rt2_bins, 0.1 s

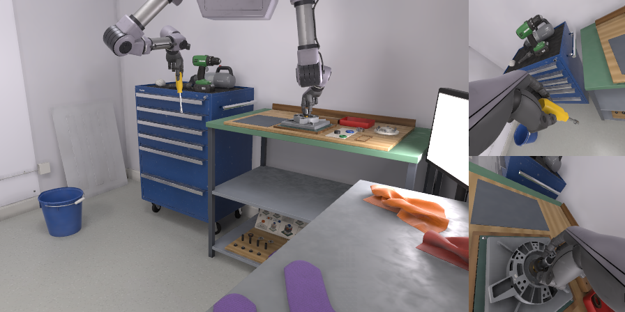R 417 -272 931, 0 1 -100, 91 41 0, 15, tips 14 25 124, 22 66 125, 5 44 68, -12 41 61, -27 39 54. L 321 361 1088, 0 0 -100, -98 -17 0, 20, tips 15 -27 124, 22 -63 125, 5 -62 125, -12 -43 56, -28 -40 50. Base. Camera -1446 -301 1243, 94 20 -29, 21 -98 1

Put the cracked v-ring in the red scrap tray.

0 128 128 132 128 128 128 254 128 128 128 128 128 128 128 128 128 128 128 128 128 128 128 128 128 128 128 128 128 240 128 128 128 128 128 128 128 128 128 128 128 128 128 128 128 128 128 128
